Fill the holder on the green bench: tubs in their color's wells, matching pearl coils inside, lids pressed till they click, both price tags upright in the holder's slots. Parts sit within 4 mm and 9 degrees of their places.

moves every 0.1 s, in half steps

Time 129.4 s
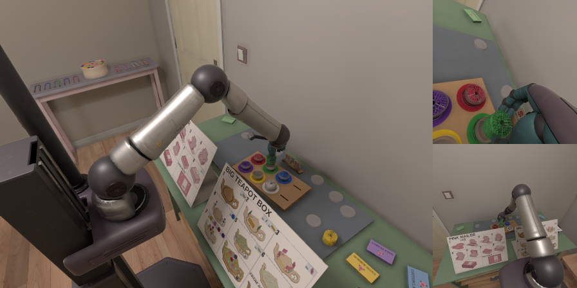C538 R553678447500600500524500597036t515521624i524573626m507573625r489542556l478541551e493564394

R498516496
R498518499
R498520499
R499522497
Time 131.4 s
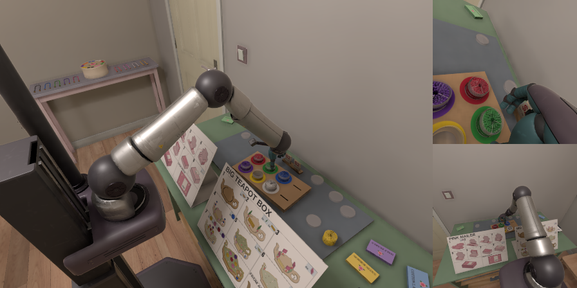C538 R555683443500600500524500597054t515513624i524582626m507581626r490541564l478540558e496567393

R548476384l501500502
R555484372r500499501
R555490368
R555494368r500499501l500499501e528512442
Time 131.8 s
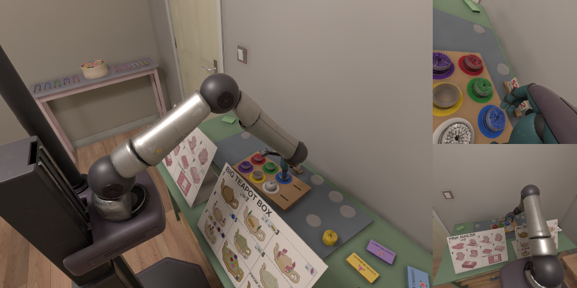C538 R564680423500600501524499597054t515512624i524582626m507581626r490540566l479540559e500565383

R555498368
R555500368
R556498366
R556498366
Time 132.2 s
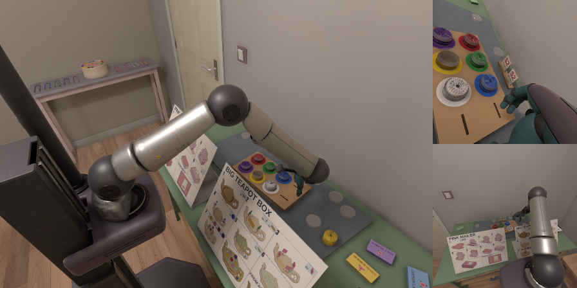C538 R573680401500600501524499597054t515512624i524582626m507581626r490540566l478539560e504568373

R553500367e529538441
R555500368
R555504368
R554506370
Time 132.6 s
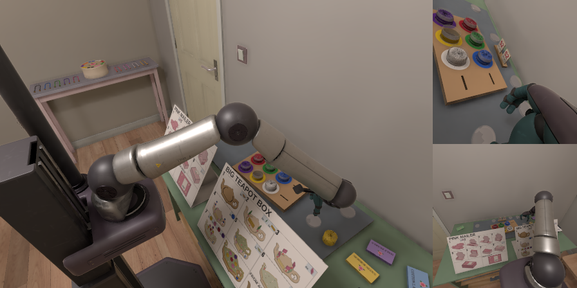C538 R582680379500600501524499597054t515512624i524582626m507581626r490540566l478539560e509575362

R551514375
R547522386
R534530416498500499500
R520532445
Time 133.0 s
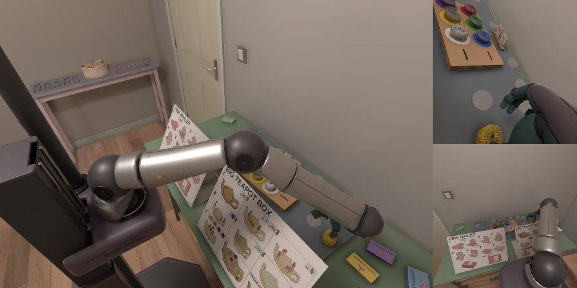C538 R589684362500600500524500597054t515512624i524582626m507581626r490540566l478539560e513586351

R508524474
R501512489
hold
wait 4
R496498502
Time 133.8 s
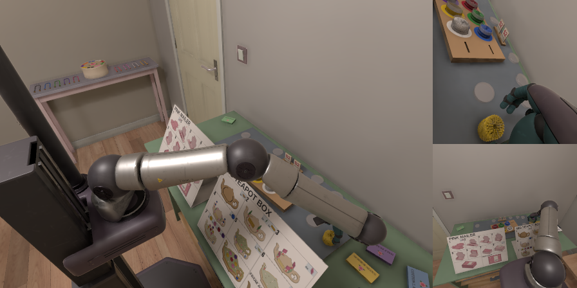C538 R590687359500600500524500597054t515512624i524582626m507581626r490540566l478539560e513590349

hold
hold
hold
hold
R500512500
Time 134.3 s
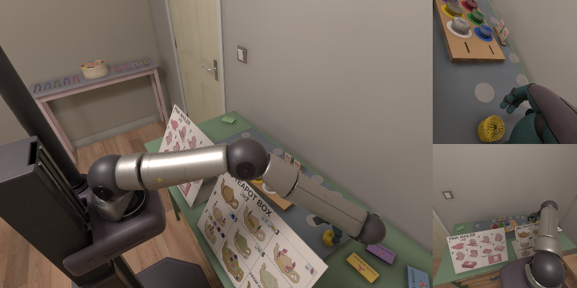C538 R590687360500600500524500597054t515512624i524582626m507581626r490540566l478539560e513590349

R502524501t500501500m500499500
R500534500t500505500i500498500m500497499r500500499l501500499
R498534499t500503500i500497500m500498500r500501500l501500500
R498522499t500505500m500497500r500500499l500500499
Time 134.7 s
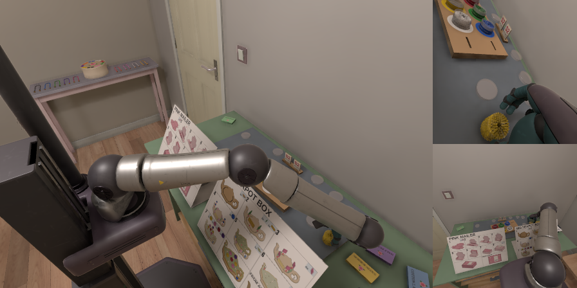C538 R590692360500600500523500597049t515515624i524579626m507579625r490540566l479539560e514594349

Rt500499500m499500500r500500501l500501500
Rt500499500r501500500l500501500
Rt500504500i500495500m500495500r500500501l500500501
Rm500495500
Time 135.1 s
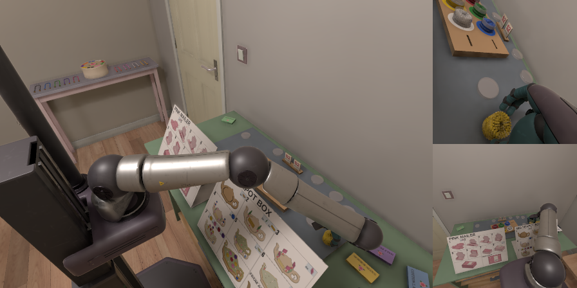C538 R590693360500600500524500597044t515517624i524576626m506576625r490540566l478539560e514595348

Ri500494500m500495500
Rt500504500i500494500m500495500r500500499
Rt500501500m500495500
Rt500504499i499498499m500499499l501500499
Rt501510498i499497499m500498499r500500497l501500497
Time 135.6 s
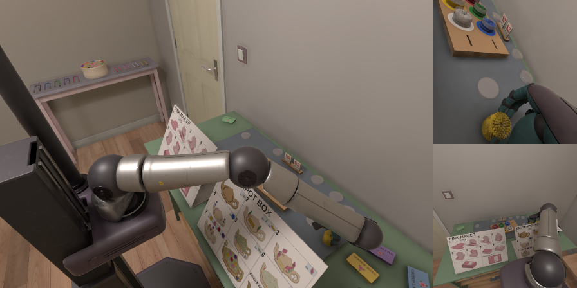C538 R590693360500600500524500597038t515519624i524572625m506572625r490540566l479539560e514595349

Rt501515497i499496498m500497498
R497494501t501513498i500494499m500495499r500500497l501500497
R497478501500498500500i499492499m500494499r500500497l501500497e498490508
R494454506t500508499i499494499m500496499r500500497e496468516
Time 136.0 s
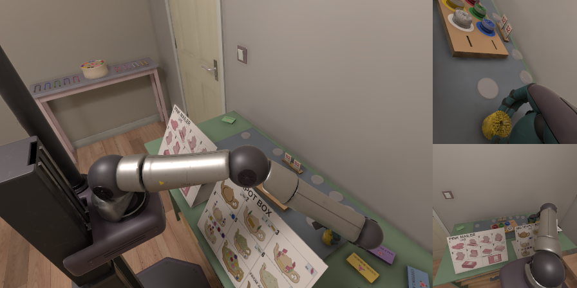C538 R590691359500600500523500597036t515521624i524573625m506572625r490540562l479539556e514595349

R483426522r500500497l500500498
R466406543500498500500r500500497l500500498
R446408570500496500500l500500498
R431424592
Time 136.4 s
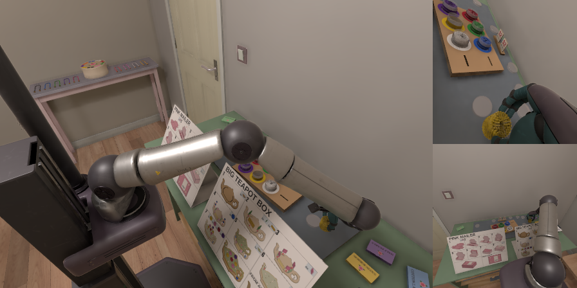C538 R585678367500600500522500598036t515521624i523572625m506572625r490539558l479539553e511581354

R419452610500496500500t501510498r500501498l500501498
R413470616500496500500t501511498m500496499e459416564
R409486619500494500500t501510498e460432562
R411492620500494500500t500509498r499502499l500501499e461442561
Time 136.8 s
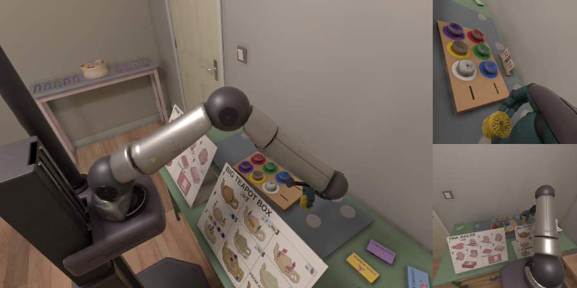C538 R572673386500600500519500598036t515521624i523572625m506572625r490540557l479540551e504565364

R411496620500494500500e461450556
R410498621l500501500e462456554
R408498620502496501500e461462552
R409498619502496501500
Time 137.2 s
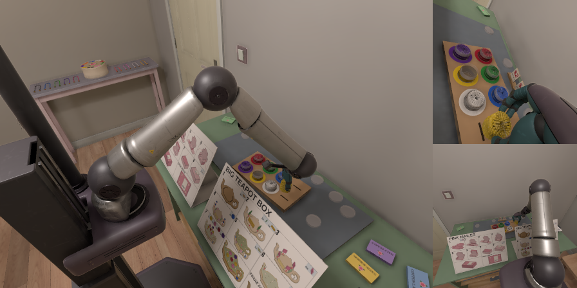C538 R558673406500600500517500599036t515521624i523572625m506572625r490542556l478541551e498557373

R409500619502494501500
R412504618500494500500
R416508615
R421516607500496500500e477494549
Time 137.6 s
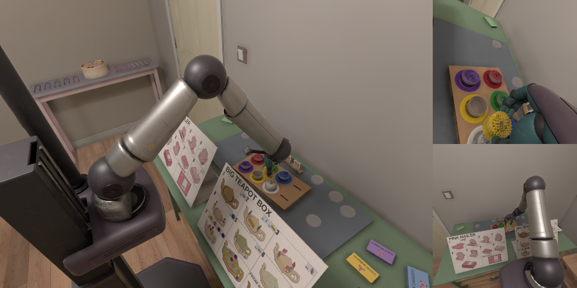C538 R544674425500600500514500599036t515521624i523572625m506572625r490542556l478541551e492553380

R437520582
R458524554
R478518527
hold
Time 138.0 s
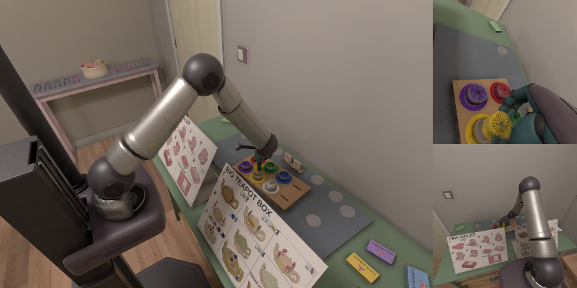C538 R537678435500600500513500599036t515521624i523572625m506572625r490542556l478541551e491554385

hold
R498500499
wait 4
R500500496
hold
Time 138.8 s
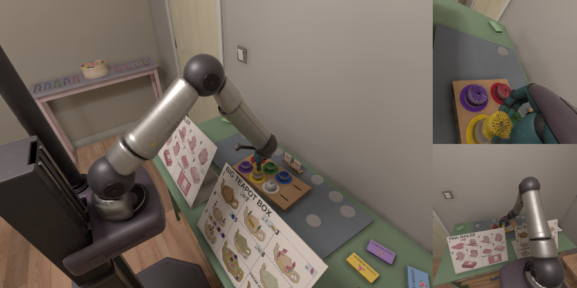C538 R537678435500600500513500599036t515521624i523572625m506572625r490542556l478541551e491554385

hold
R499498497
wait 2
R499502497
R498508496
R498512496
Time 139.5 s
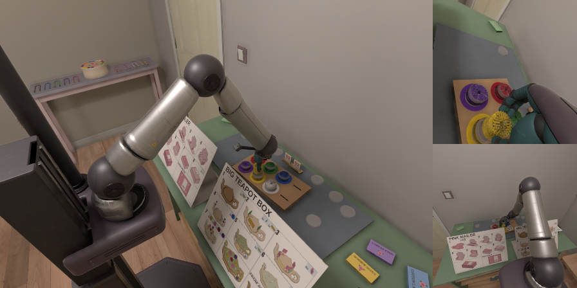C538 R537679435500600500513500599036t515521624i523572625m506572625r490542556l478541551e492555385

R499516497
R498518499
R498522499t501509499i500495500r500501499
R498526499
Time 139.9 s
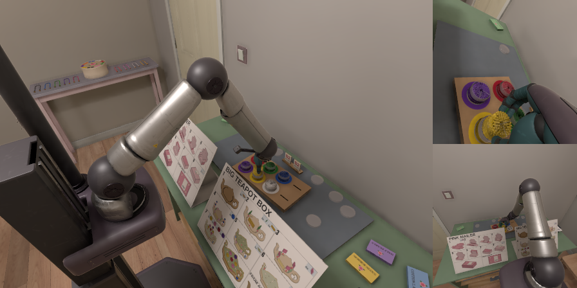C538 R537682435500600500513500599036t515521624i524572625m506572625r490542556l478541551e493557385

R499528497
R499524497
R499520497t501507499i500497499m500497499
Rt500502500i500499500m500499500
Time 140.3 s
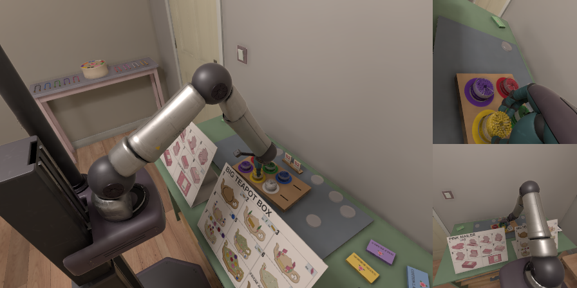C538 R537686434500600500513500599036t515520624i524572626m506572625r490543556l478541551e496560385

Rt500499500i500501500m500501500
Rt500497500i500503500m500503500
Rt500495500i500505500m500506500
Rt500494500i500507500m500507500r500498504l500499502
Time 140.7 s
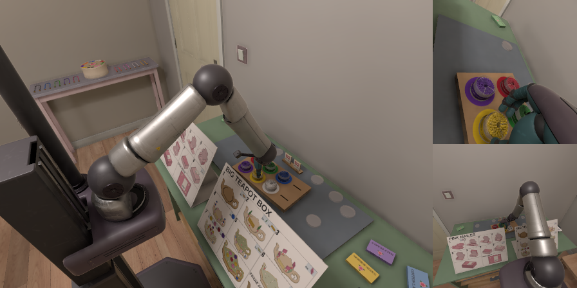C538 R537687434500600500513500599043t515517624i524575626m506575625r490543556l478541551e496560385

Rt500496500r500499504l501498505
Ri500502500r500498507l500499504
R499496497
R504482493r500500504l500500502
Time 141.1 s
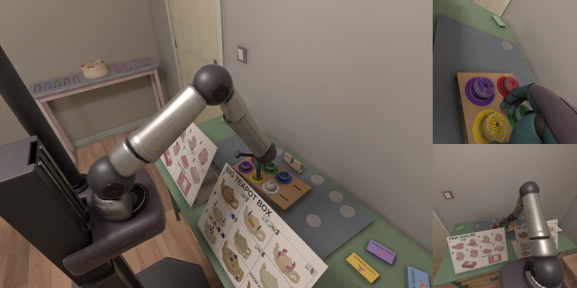C538 R537687434500600500513500599051t515514624i524580626m506580625r490540563l478540556e496560385

R513468482t500495500i500505499m500505500r500500502
R536460454t500494500i500507499m500507500r500500502
R560464424r500500502l501500502e503492479
R580476401t500497500
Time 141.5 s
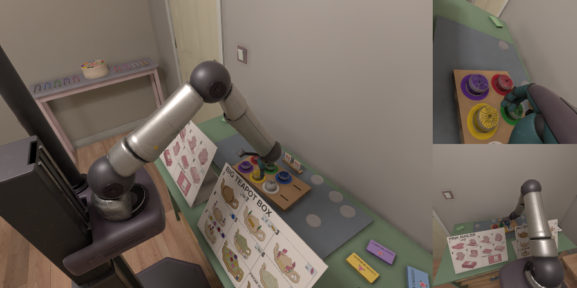C538 R542682429500600500513500599062t515508624i524586625m506586625r490540565l478540557e495557382

R590484390r500500501
R593492385l500499501
R594496383
R594500383e539546456
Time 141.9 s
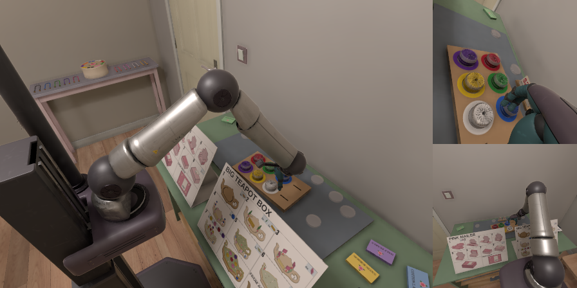C538 R557680411500600501513499599065t515507625i524587625m506587625r490540566l478539559e500561375

R593502385
R593508385
R591514386
R584532394
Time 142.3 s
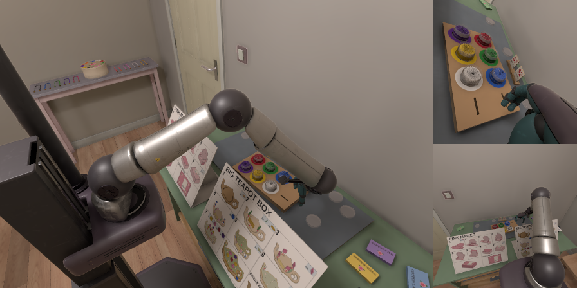C538 R572681392500600501513500599065t515507625i524587625m506587625r490540566l478539559e507571367

R573546408
R551554435
R529550461
R512534484
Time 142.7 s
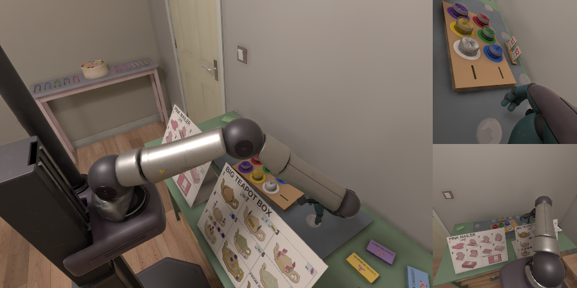C538 R582689379500600501513500599065t515507625i524587625m506587625r490540566l478539559e512585360

R502516497498502499500
R500504500
hold
hold
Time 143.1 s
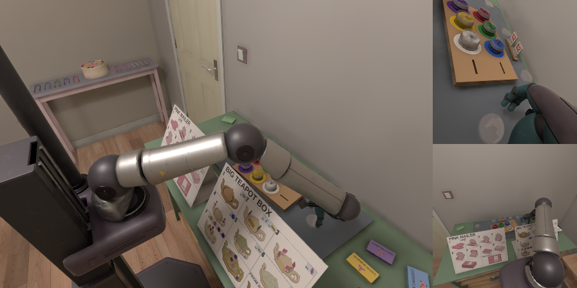C538 R583691379500600500514500599065t515507625i524587625m506587625r490540566l478539559e513587359

hold
hold
R497498501
R496498502e501504510
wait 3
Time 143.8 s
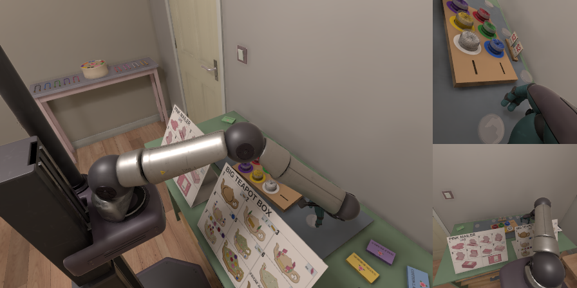C538 R583691379500600500514500599065t515507625i524587625m506587625r490540566l478539559e513587360

hold
R498516499
R500534500501498498500i499498500
R501546498t500505500i499496501m500498500r500500499
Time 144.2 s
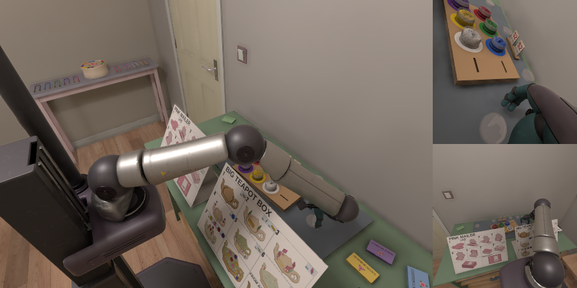C538 R583694379500600500513500599064t515507625i524586625m506587625r490540566l478539559e513588360

R500544500t500503500i500497500m500497500r500499500
R498528499500500500500t500504500i500497500r500500499
Rt500499500i501500500m500500501r500500501
R498502499t500499500m500499500
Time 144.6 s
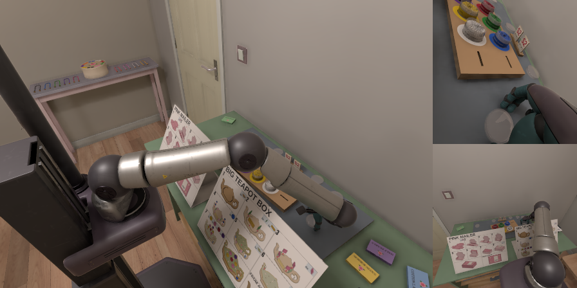C538 R583699379500600500513500599058t515510625i524583625m506584625r490540566l478539559e514593359

Rt500505500i500495500m500494500
Rt500511500i500490500m500489500
Rt500505500i499498500m500497500r500500499
Rt501509499i499497500m500497499r500500497l501501498
R498498499t501513498i499495499m500497499
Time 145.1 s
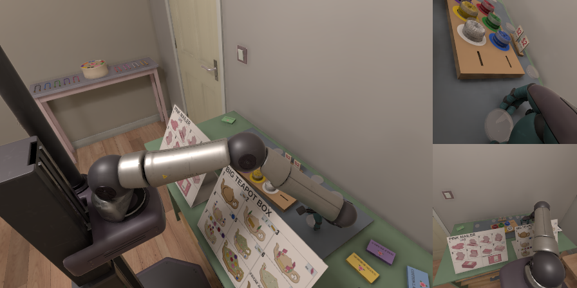C538 R583699379500600500513500599050t515514625i524580625m506579625r490540566l479539559e514593359

R497482501t501512498m500496499r500500497l501501497
R495460504t500513498i500491499m500494499r500500497
R484430516i499490499m500493499r500500497l500500498
R470410531r500500497l500500498
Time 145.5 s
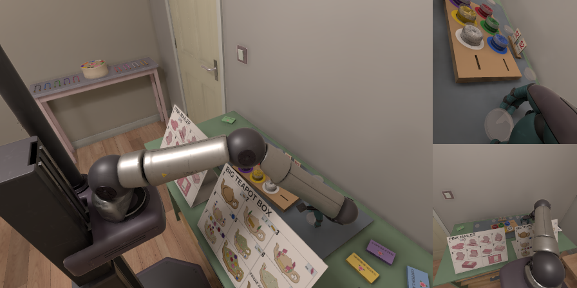C538 R582694379500600500513500599048t515516624i524579625m506578625r490540562l479540556e513589360

R452410556i499491499r500500497l500500498
R436422576e461400549
R421446593t502513498i499492499r500501497l500501498e457410556
R413464600e456424560
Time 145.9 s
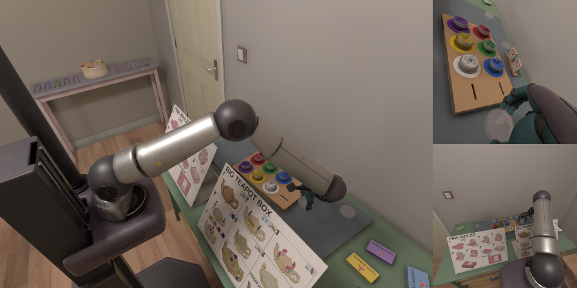C538 R574681390500600500513500599048t515515624i524578625m506578625r490540559l479540553e507572366

R408480604
R408490604m500495499r500501499l500501498
R410496605
R410498605
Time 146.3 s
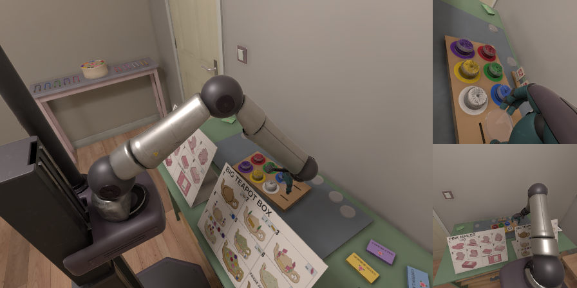C538 R559679408500600500513500599048t515515624i524578625m506577625r490541557l478542551e501562375

R410502605t501513498r499501499
R410504605e467476546
R413510600e472484544
R422516589e479494541
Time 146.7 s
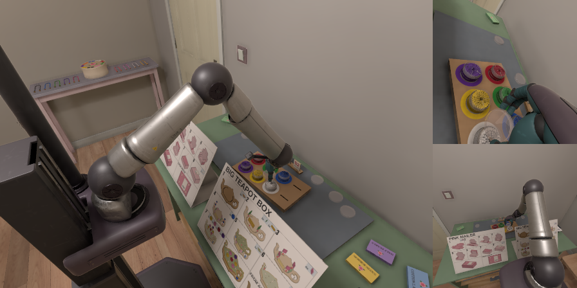C538 R545680425500600500513500599048t515515624i524578625m506577625r490542556l478542551e495557382

R441522567e490504529
R461524544e500512521
R478518522
hold
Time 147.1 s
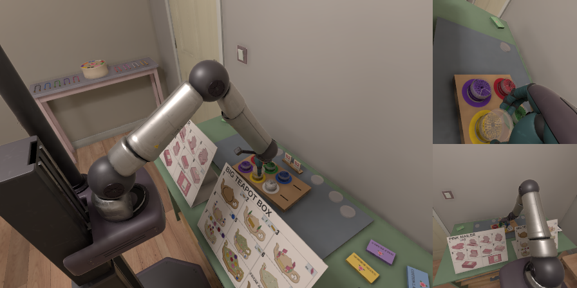C538 R537684435500600500513500599048t515515624i524578625m506577625r490542556l478542551e494558386

hold
hold
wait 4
R500500496
hold
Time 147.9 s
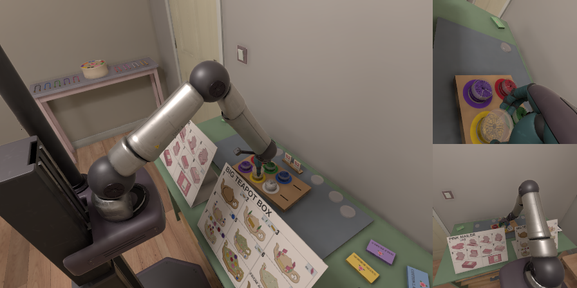C538 R537684435500600500513500599048t515515624i524578625m506577625r490542556l478542551e494558386

hold
hold
R498498499t500513499r500501499
hold
R498500499
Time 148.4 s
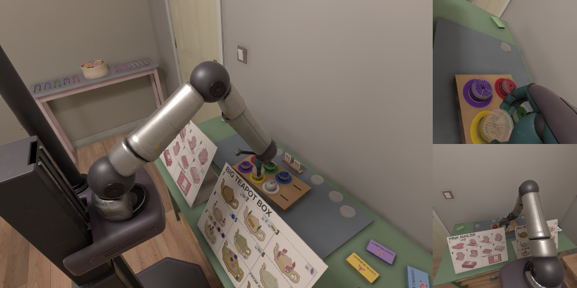C538 R537684435500600500513500599048t515515624i524578625m506577625r490543556l478542551e494558385

R498504499
R498508499
R498512499
R498516499
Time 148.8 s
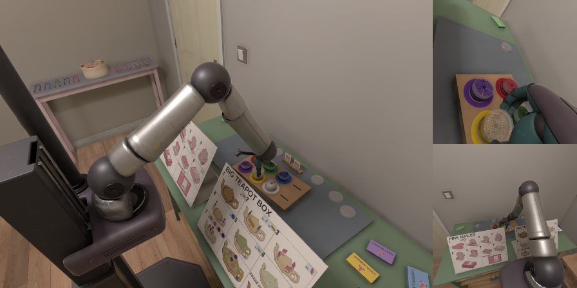C538 R537685435500600500513500599048t514515625i524578625m506577625r490543556l478542551e495559386

R498516499
R499514497t500507499i500496499m500497499
Rt501500500i500499500m500499500
Rt500498500i500502500m500502500
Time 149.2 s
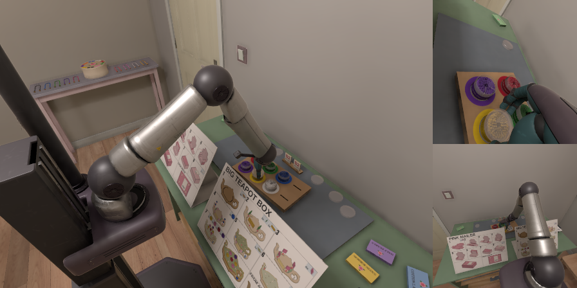C538 R537688435500600500513500599049t514514624i524578625m506578625r490543556l478542551e496561385

R498500499t500496500i500505500m500505500
Rt500494500i500507500m500508500r500499502l500499501
Rt500495500i500505500m500506500r501497503l501498505
Rt500498500m500503500r500498506l500499504
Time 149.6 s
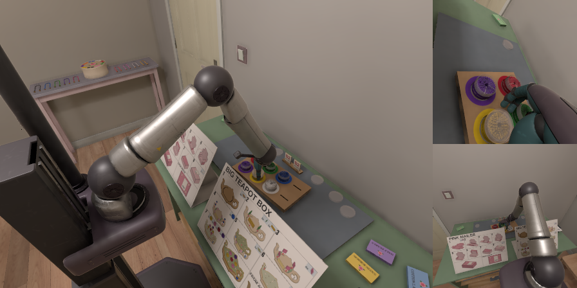C538 R537688435500600500513500599061t515508625i524585625m506585625r490542557l478541552e497561385

Rr500499504l501498504
R499488497l501499504
R499470497r500500502l501499504
R519456488500506500500t501499500i500501500m500501500r500500502
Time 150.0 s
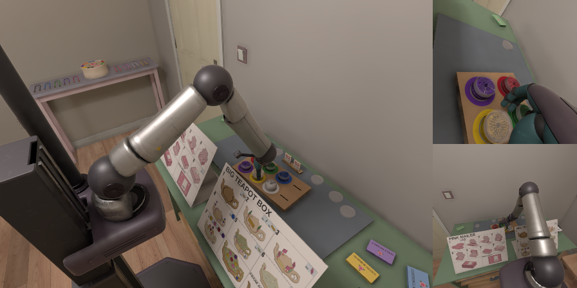C538 R537687435500600500513500599062t514508625i524585625m506585625r490540562l479539558e496560385

R549452471500516500500r500500502
R583460451500526500500r500500502l500500501
R605472438500534500500t500499500r500500502e510506487
R615484432500538500500r500500502e519518488
